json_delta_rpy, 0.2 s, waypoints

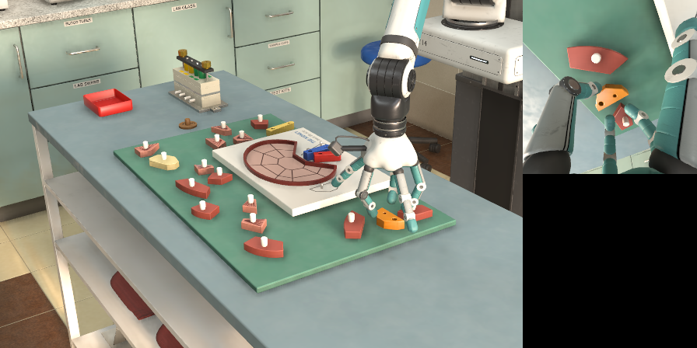R 562 306 892, 0 0 -100, -100 -1 0, 51, tips 0 -33 147, 113 -36 129, 20 27 147, -19 27 146, -111 -36 130. Base. Camera 1436 1347 1586, -45 -79 -42, -86 52 -4

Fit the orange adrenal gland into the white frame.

{"arm": {"position": {"x": 0.2, "y": -0.3, "z": -18.2}, "rotation": {"roll": 0.3, "pitch": -0.2, "yaw": -0.4}, "grip": 0.23, "thumb": {"thumb_x": 0.0, "thumb_y": 8.6, "thumb_z": 0.0}, "index": {"index_x": -0.6, "index_y": 0.3, "index_z": 0.4}, "middle": {"middle_x": -4.4, "middle_y": -6.1, "middle_z": 0.1}, "ring": {"ring_x": 4.3, "ring_y": -5.8, "ring_z": 0.1}, "little": {"little_x": -1.0, "little_y": 0.0, "little_z": -1.0}}, "base": {"forward": -0.3, "left": -0.9, "turn_left": 0.0}}
